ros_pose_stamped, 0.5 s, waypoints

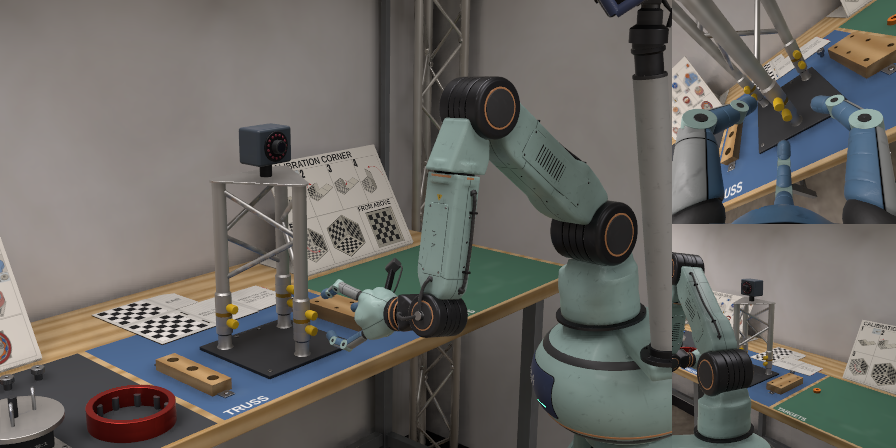R 448 32 113, 63 -74 -24, -49 -14 -86, 70, tips 0 -43 147, 37 21 146, -37 22 147. Base. Camera 487 1641 698, -2 -97 -25, -100 2 -1
pose: {position: {x: 0.4482, y: 0.0317, z: 0.1133}, orientation: {x: -0.442, y: 0.651, z: -0.613, w: 0.066}}
gripper: {position: 0.0699}
thumb: {thumb_x: 0.0000, thumb_y: -0.0428, thumb_z: 0.1469}
index: {index_x: 0.0372, index_y: 0.0213, index_z: 0.1464}
middle: {middle_x: -0.0374, middle_y: 0.0216, middle_z: 0.1467}
base: {forward: 0.0000, left: 0.0000, turn_left: 0.000}

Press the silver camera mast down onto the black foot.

pose: {position: {x: 0.4316, y: 0.0368, z: 0.1298}, orientation: {x: -0.555, y: 0.641, z: -0.529, w: -0.034}}
gripper: {position: 0.0700}
thumb: {thumb_x: 0.0000, thumb_y: -0.0428, thumb_z: 0.1468}
index: {index_x: 0.0373, index_y: 0.0213, index_z: 0.1462}
middle: {middle_x: -0.0375, middle_y: 0.0216, middle_z: 0.1466}
